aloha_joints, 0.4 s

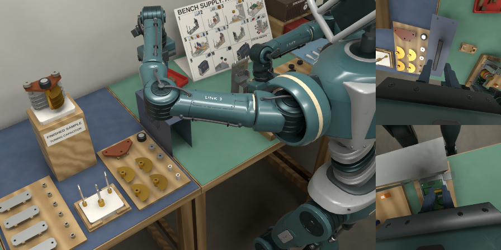R joints 78 14 -92 102 -87 89 88, 319 15 66, -27 0 -96, 0 100 0, 18. L joints 100 54 -85 86 95 -103 32, 501 330 242, 0 0 -100, 0 -100 0, 30. Torso joints 443. Base. Camera -458 839 1001, 63 -40 -67, -57 -82 -4
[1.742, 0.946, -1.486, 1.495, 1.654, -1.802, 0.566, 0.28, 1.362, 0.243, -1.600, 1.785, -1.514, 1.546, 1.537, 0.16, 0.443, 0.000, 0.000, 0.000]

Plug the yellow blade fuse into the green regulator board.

[1.743, 0.945, -1.486, 1.494, 1.655, -1.803, 0.567, 0.28, 1.363, 0.247, -1.604, 1.795, -1.526, 1.542, 1.545, 0.29, 0.443, 0.000, 0.000, 0.000]
